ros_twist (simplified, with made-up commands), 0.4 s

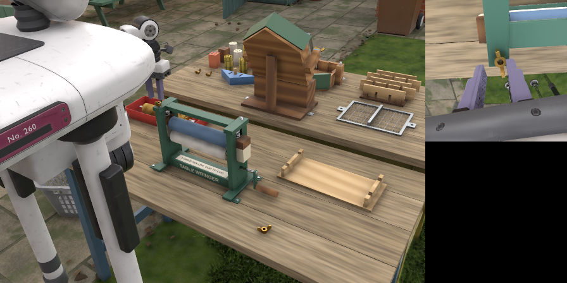R 673 234 1063, 0 0 -100, 13 -99 0, 28. Base. Camera -217 -623 1636, 69 49 -53, 55 -83 -6

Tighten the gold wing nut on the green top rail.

twist: {linear: {x: -0.007, y: 0.031, z: 0.001}, angular: {x: 0.00, y: 0.00, z: 0.00}}
gripper: {position: 0.028}
cmd_vel: {linear: {x: 0.000, y: 0.000}, angular: {z: 0.000}}
